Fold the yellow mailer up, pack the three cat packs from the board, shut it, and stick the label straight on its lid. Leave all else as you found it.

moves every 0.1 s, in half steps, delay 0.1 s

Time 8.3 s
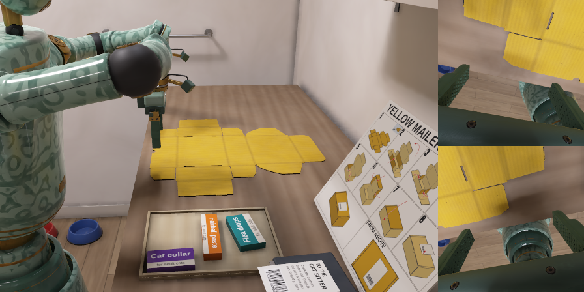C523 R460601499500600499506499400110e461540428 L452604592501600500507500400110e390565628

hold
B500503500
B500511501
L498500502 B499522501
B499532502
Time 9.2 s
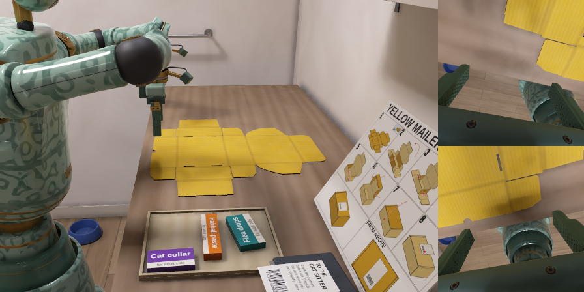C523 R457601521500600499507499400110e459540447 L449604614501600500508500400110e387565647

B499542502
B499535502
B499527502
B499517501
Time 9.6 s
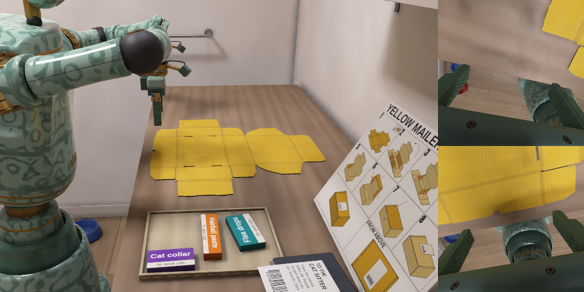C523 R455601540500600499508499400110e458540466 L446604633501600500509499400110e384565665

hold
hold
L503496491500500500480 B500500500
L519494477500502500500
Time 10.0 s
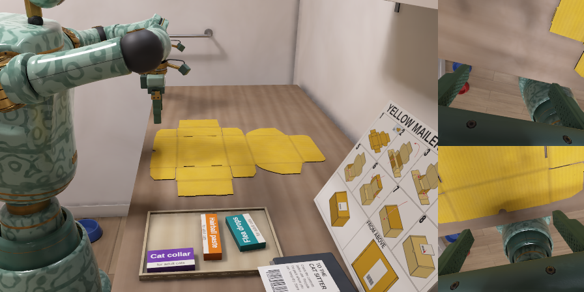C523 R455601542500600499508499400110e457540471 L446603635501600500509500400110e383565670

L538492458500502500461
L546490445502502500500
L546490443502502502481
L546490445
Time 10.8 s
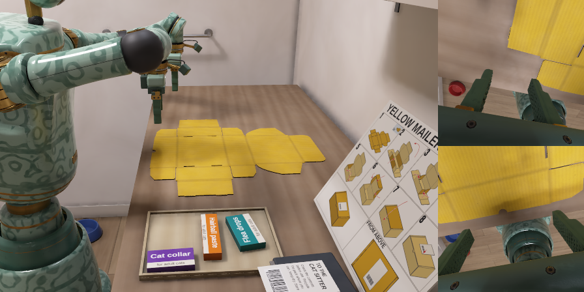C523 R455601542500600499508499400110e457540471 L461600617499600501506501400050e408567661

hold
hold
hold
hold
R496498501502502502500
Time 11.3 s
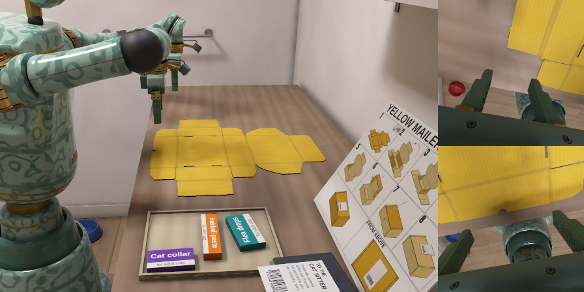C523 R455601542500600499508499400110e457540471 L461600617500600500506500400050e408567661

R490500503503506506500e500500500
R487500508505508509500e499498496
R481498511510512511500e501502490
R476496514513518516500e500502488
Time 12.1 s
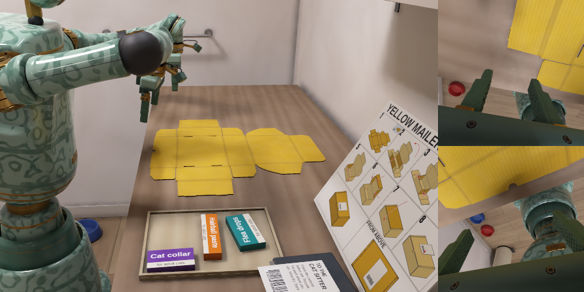C523 R446599548480597516483513402110e457540468 L461600617500600500506500400050e408567661

R461470534520542539500e500510474
R463462538521546545500e500510472
R470450543520552554500e498506472
R479438546519558560500e498508470
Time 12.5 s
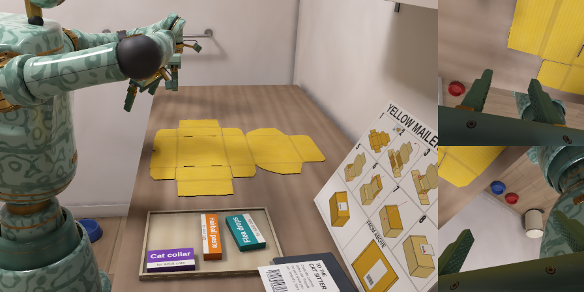C523 R438592556461583540447516417110e457541463 L461600617500600500506500400050e408568661

R489428546518564566500e497510466
R505422546517568572500e495506468
R525416543516570579500e495510464
R546414536513572585500e495514466
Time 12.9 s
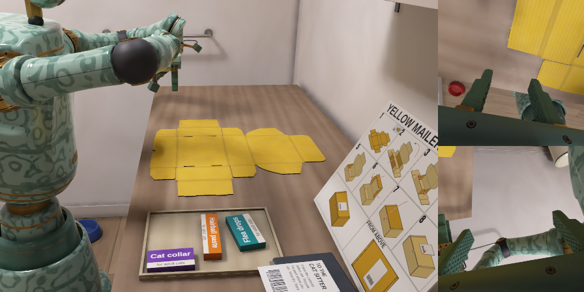C523 R438576567454553572412486454110e456542457 L461600617500600500506500400050e408568661

R569416526512572593500e493510465
R589424515512574597500e491508465
R606440502511576601500
R621456486512576605500
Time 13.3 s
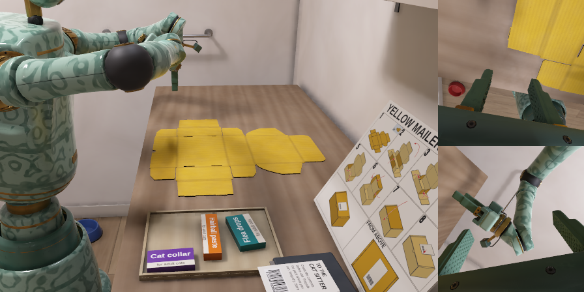C523 R454559572477519596431428498110e454543449 L461600617500600500506500400050e408567661

R630476466514576607500
R634500448514578607500
R627522432514578607500
R615542418514576605500e487512466
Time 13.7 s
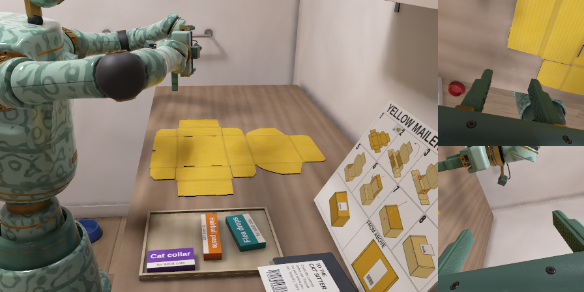C523 R479555565519509598499400509110e452545441 L461600617500600500506500400050e408567661

R597558407515576601500e487514470
R578572397512576595500
R552578391511574589500
R528580389509572586500e484502472
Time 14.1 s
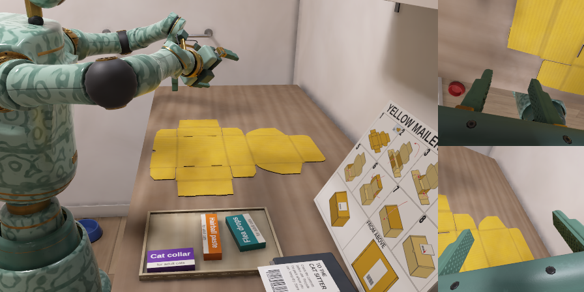C523 R503569542559534573571435472110e449547434 L461600617500600500506500400050e408567661

R506580390506570580500e484502474
R484578395501566575500e484498476
R467570402498562569500e487498482
R454560408495558563500e487500482
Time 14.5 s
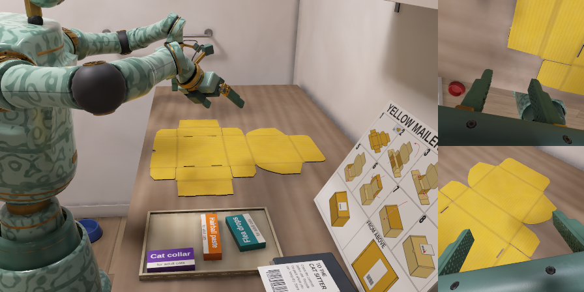C523 R503586519559568544571483431110e445547428 L461600617500600500506500400050e408567661

R445550413492552558500e487500484
R438540420492548552500e485500480
R435532429491542548500e485498482
R436522439488536542500e490498489
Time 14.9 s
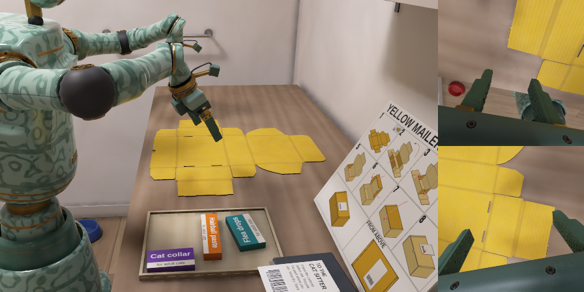C523 R490597500538590521541504409110e441548423 L461600617500600500506500400050e408568661

R441516446488532538500e493502491
R447510453489526532500e493500493
R451506459490522528500e490498489
R457502466489518524500e493498491
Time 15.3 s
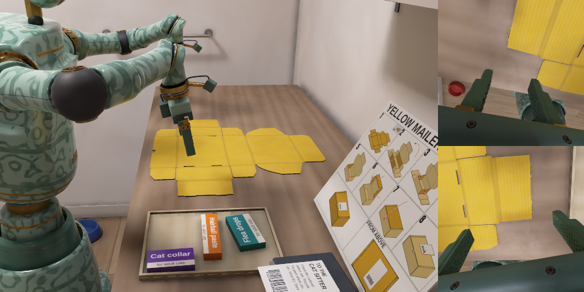C523 R478600489515599508518505402110e439548420 L461600617500600500506500400050e408568661

R464500473491514520500e495500495
R472498478492510515500e495498495
R479498483496508511500e495500495
R486498490497506507500e497502496
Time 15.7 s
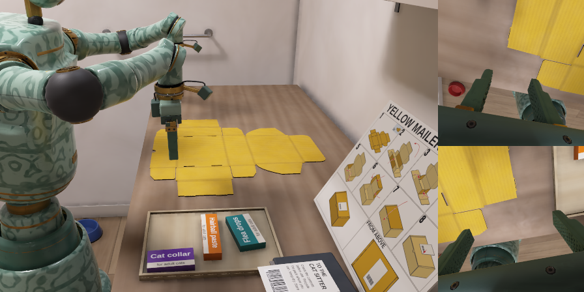C523 R470601483502600501508501400110e437548418 L461600617500600500506500400050e408567661

hold
hold
hold
hold
Le498492502
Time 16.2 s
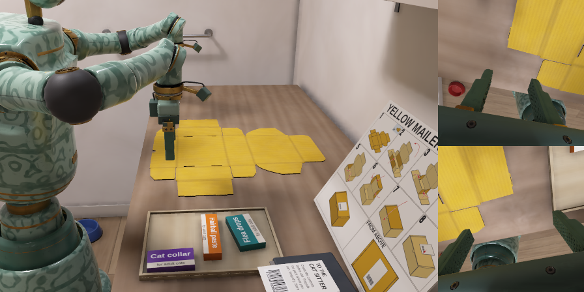C523 R469601483500600500506500400110e437548418 L461600617500600500506500400050e408568661

Le495476505
Le493464507
Le491460507
Le493462505
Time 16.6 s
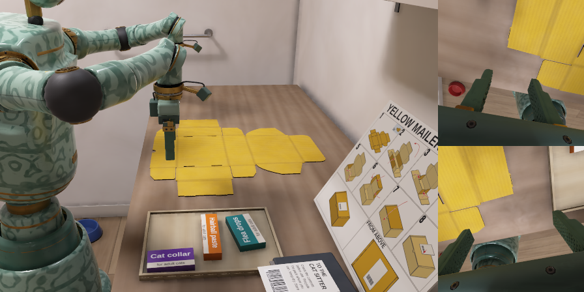C523 R469600483500600500506500400110e437548418 L461600617500600500506500400050e408563662

Le494464503
Le492462503
Le494462501
Le492462501
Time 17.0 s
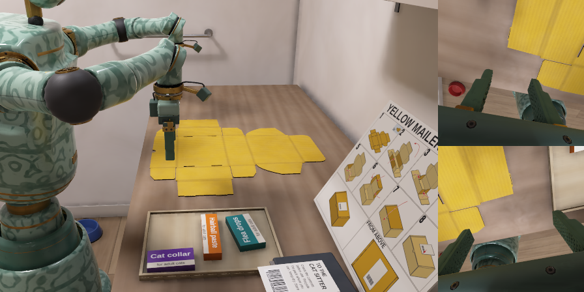C523 R469601483500600500506500400110e437548418 L461600617500600501506501400050e406554663

Le494462499
hold
Le500488498
hold
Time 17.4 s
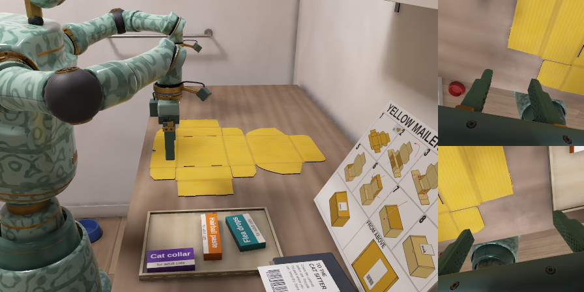C523 R469600483500600500506500400110e437548418 L461600617500600501506501400050e405547663

hold
R502504500500500500479 L504504499498500500500
R527526502504500501500 L527528502496500499500
R551552504506500501460 L551552504492500499500
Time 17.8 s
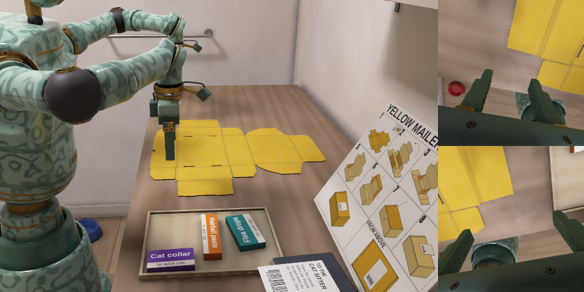C523 R470601483500600500506500400108e437548418 L462601617499600500506500400050e405547662

R561564505508500501500 L563564505492500499500
R561564505510500501482 L565566504491500497500
R557564504510500499500 L559566505491500497500
R549566505508498499500 L553568504491498497500
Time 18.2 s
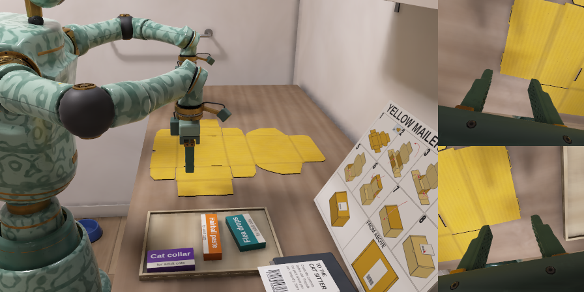C523 R482614484499600506506506400050e441557422 L474614617500600494506494400050e413553659

R531568505 L535568501
R513564504 L514564498
R500546502 L502546498
R498526500 L498528500
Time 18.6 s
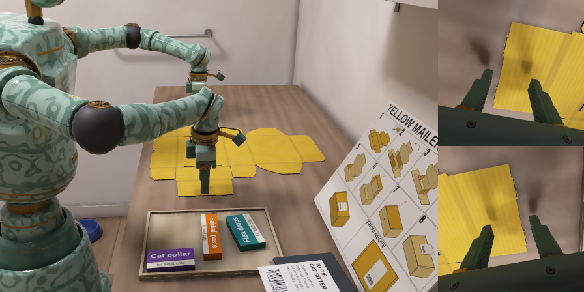C523 R490628484498600509507510401050e443566425 L482629618500599490507490401050e418561655

R498512500 L498512500
L498506500
hold
hold
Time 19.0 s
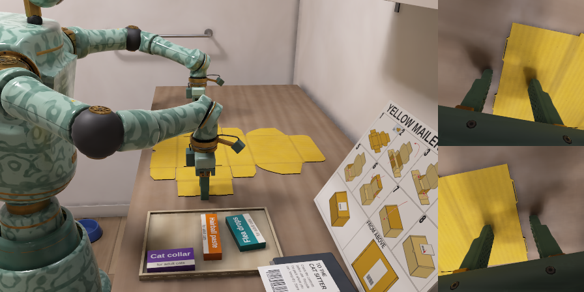C523 R490632484500600509507509401050e443568426 L482632617501600490507490401050e418562655

R501502506 L499502494
R502500512 L500498488
R501500518 L501498482
R499500518 L501498482
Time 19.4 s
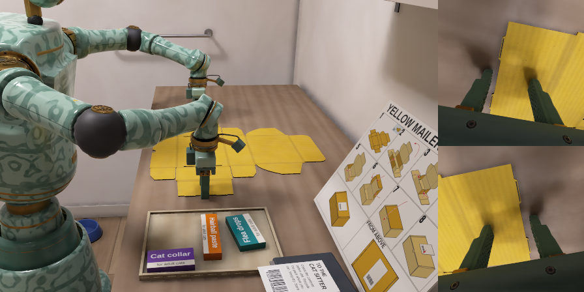C523 R490632486499600509507509401051e444568426 L483632616501600490507490401051e419562655

R498500516502500500500 L500498484
R498500514 L501498490
L501498490
hold
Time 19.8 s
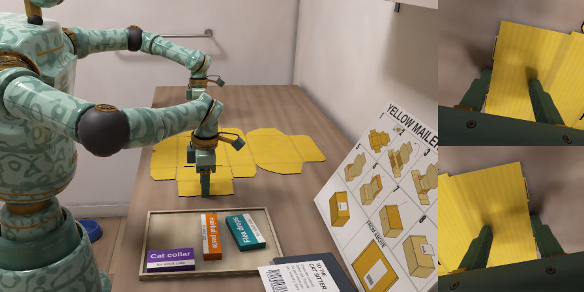C523 R490632488499600508506508401053e445568428 L483632614501600491507491401053e420562654

hold
R497490507 L499488490
R497480505 L499478490
R497468509 L500468488
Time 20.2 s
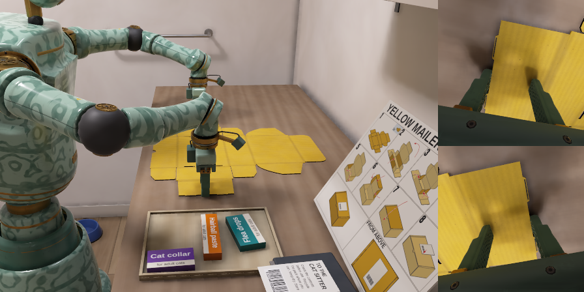C523 R490631488499600508507508401052e445567428 L483630614501600491507491401052e420562654

R498462514 L500462484
R497458521 L501460480
R496460525 L502460475
R496462529 L502462469e509476493
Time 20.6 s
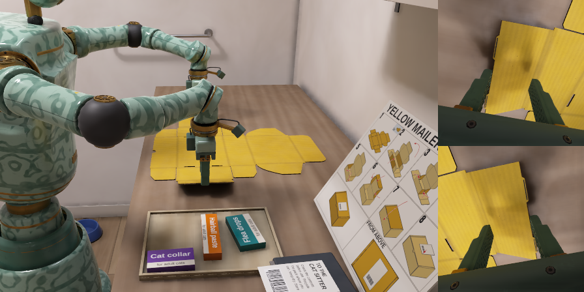C523 R490622490499600508506508401052e446563428 L483622612501600491507491401052e420559654

R497466533 L501466465
R498472531 L503472469
R498476527 L502476473
R496486517 L500486484
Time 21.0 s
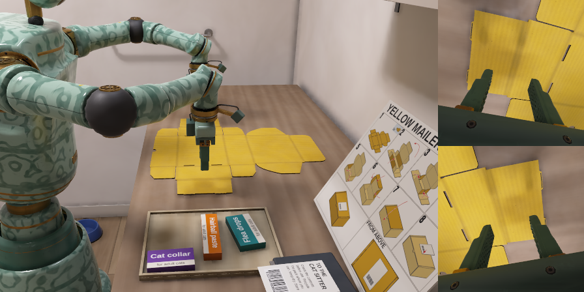C523 R490616496499600509507509401050e448559432 L483616605501600490507490401050e423554651

R498496502 L498496498
R501506480 L497506521
R502512461 L496514539
R501516451 L495518547
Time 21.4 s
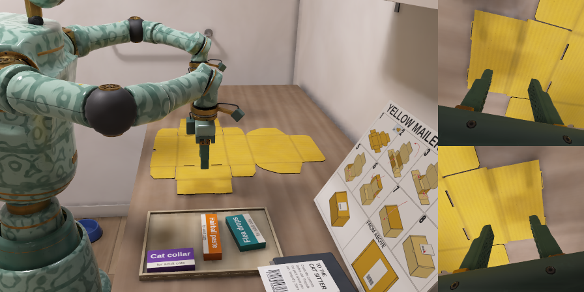C523 R490616495499600510507510401050e448559432 L483616607501599490507490401050e423554652

R501518451 L495518547
R502512469 L496510529
L499502510
hold
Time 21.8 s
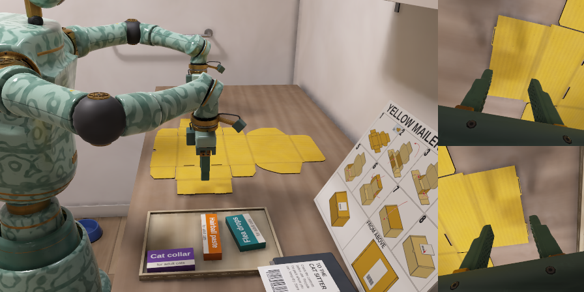C523 R490619487499599510507510401050e444561426 L483619615501599490507490401050e419556655

hold
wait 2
R498498500 L498498498
hold
hold
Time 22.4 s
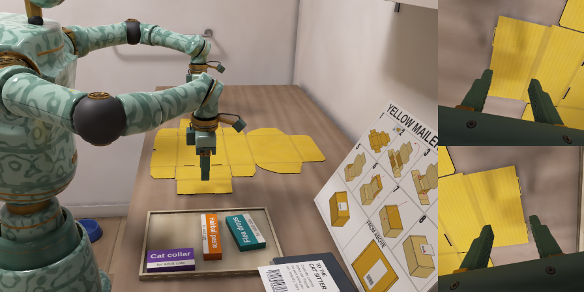C523 R490619487499600510507510401050e444561426 L483619615501599490507490401050e419556655

hold
R497518496 L497516509
R499536492 L497534519
R499542492 L497540521
R499540496 L498540516
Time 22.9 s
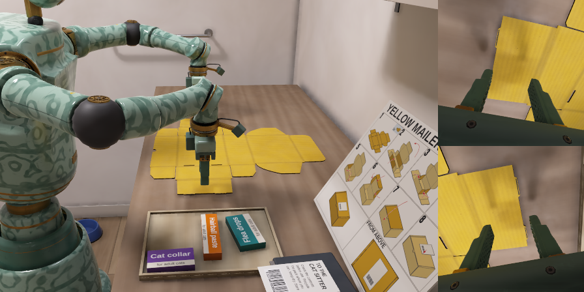C523 R490623486499600510507510401050e444563426 L482622616501599490507490401050e418558655

R498534500 L499536506
R499526504 L499528496
R498514512 L498516488
R496504517 L499504482
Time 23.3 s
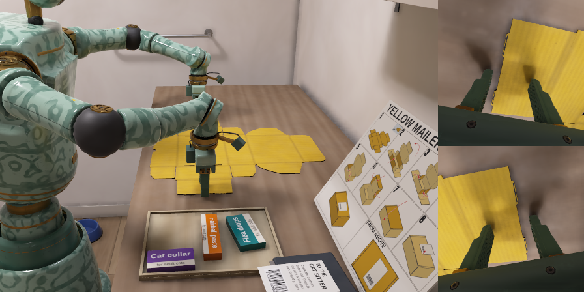C523 R490631486499600510507510401050e444567426 L482630618501599490507490401050e418562655

R498500516 L499500482
R498498514 L500498486
R497490509 L501492490
R497480509 L501482490
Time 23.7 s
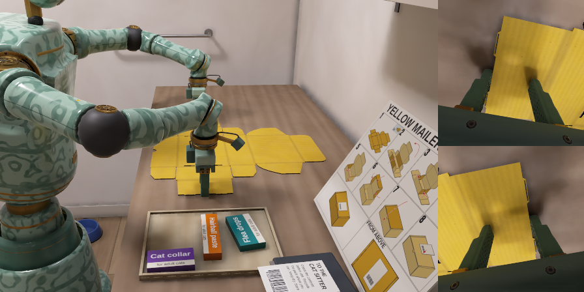C523 R490632489499600509506509401052e445568428 L483631615501600490507490401052e419562654

R498470510 L500474488
R498462516 L500468486
R497460521 L501466482
R496462525 L501468478
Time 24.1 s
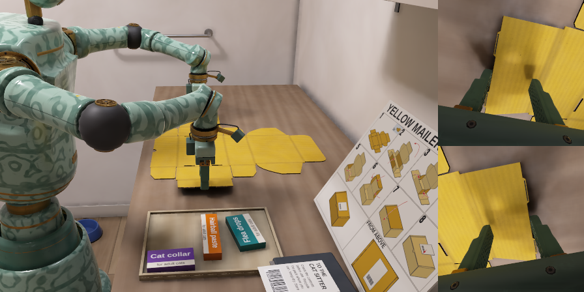C523 R490626490499600508506508401052e446565429 L483626614501600491507491401052e420560654

R497464531 L502468473
R497468535 L502472471
R497474533 L502476471
R496478529 L500480474
